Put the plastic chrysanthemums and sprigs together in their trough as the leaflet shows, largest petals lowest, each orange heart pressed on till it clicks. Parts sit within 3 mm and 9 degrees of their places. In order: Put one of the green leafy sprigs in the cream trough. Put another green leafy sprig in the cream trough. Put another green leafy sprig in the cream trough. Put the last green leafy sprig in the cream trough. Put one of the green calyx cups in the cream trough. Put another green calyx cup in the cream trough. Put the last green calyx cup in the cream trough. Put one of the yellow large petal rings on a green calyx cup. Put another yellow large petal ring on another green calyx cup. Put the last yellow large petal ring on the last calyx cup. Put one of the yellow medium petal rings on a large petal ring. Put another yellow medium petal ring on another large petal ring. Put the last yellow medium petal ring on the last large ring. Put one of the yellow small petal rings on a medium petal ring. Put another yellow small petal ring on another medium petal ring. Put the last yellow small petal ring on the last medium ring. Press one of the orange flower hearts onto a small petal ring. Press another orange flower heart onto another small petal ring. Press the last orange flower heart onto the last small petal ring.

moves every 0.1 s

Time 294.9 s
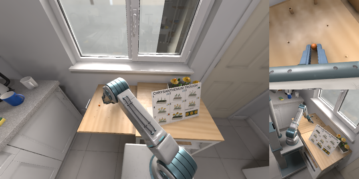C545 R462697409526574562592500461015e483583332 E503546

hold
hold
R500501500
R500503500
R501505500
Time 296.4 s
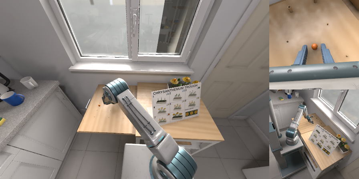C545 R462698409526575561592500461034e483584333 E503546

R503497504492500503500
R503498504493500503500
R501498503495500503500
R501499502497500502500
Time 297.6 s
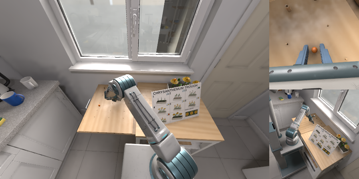C545 R463697411522582552592500461028e491582337 E503546

hold
R500499500500500500497
hold
R500500500500500500497
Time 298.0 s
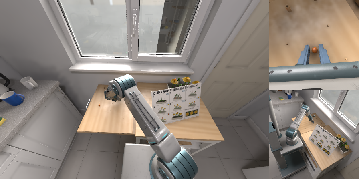C545 R463697411522582552592500461019e491582337 E503546

hold
R500500500500500500497
hold
R501499499500500500497
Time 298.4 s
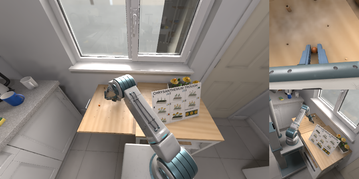C545 R463697411522582552592500461015e490582338 E503546

hold
R500500500500500500497
hold
hold
hold
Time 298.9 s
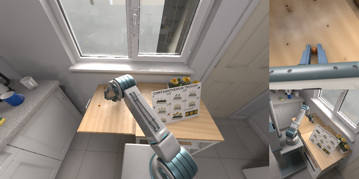C545 R463697411522582552592500461015e490582337 E503546

R501490500
R503479500
R513468501500501500500
R527464502500503500500
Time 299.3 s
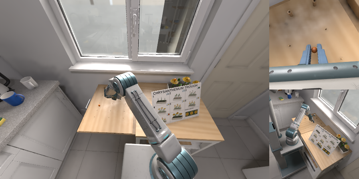C545 R464692411522582552592500461015e493576336 E503546

R544464504500505500500
R557468505500506500500
R564473505499506500500e535470498
R565476505499507500500e536474498
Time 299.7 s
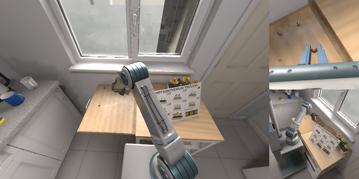C545 R483677413525582551589500455015e505562334 E503546

R566478505500507500500e534477497
R566479505500507500500e533480496
R566479506500507500500e533482495
R567479506500508500500e533484495
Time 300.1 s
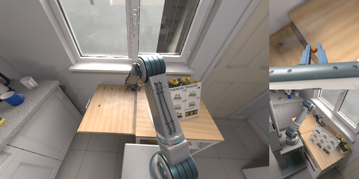C545 R514667416530582548584501445015e519553332 E503546

R566479505500507500500
R566480505500507499500
R567481505500507499500
R566481506500507500500
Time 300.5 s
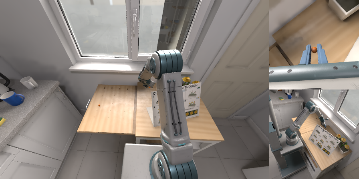C545 R542659419536582544578500437015e533548330 E503546

R566480506500507500500
R567481505500507500500
R566481506500507500500e536498497
R566481505500507500500
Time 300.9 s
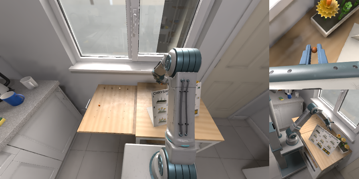C545 R570651421540582540571500430015e547546329 E503546

R567481505500507500500
R567481506500507500500
R566482506500507500500
R567483506500507499500
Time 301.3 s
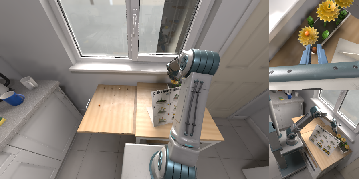C545 R598643424543583536563500423015e560547328 E503546

R567484506500507499500e534513503
R567486506500507500500
R568489506501507500500
R568493507501507500500
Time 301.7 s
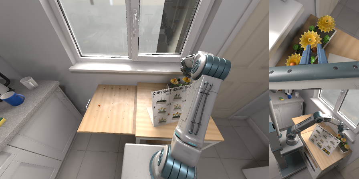C545 R623638426546583531556500417015e574555330 E503546

R565499508500507499500
R561506507500506499500
R547516505500505500500
R531523503
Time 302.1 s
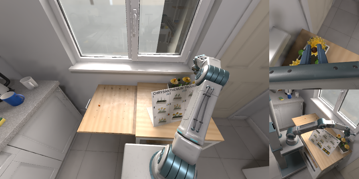C545 R651640429549583526547500412015e586570335 E503546

R514525502501501499500
R504521501
R499511501
hold
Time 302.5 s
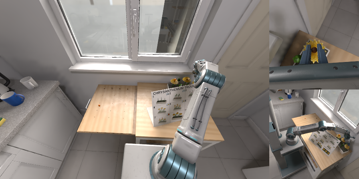C545 R655648430550582526546500411015e588575338 E503546

R500501500
hold
hold
R499502500
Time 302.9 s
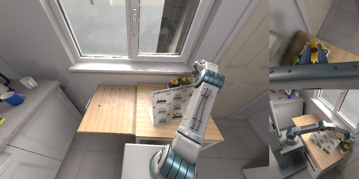C545 R655648430550582527546500411015e588575338 E503546

R499504501
R499506501
R500506501
R501504501
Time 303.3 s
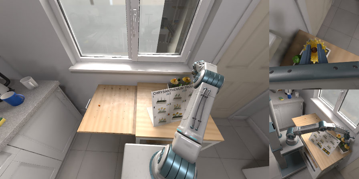C545 R655650430550582527546500411015e588576338 E503546

R502503501
hold
hold
R501501500
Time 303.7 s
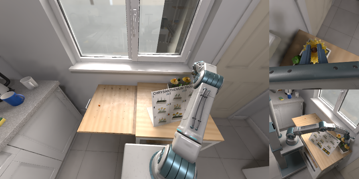C545 R655651430550582527546500411015e588577339 E503546

R500502500
R500503500
R500503500
hold
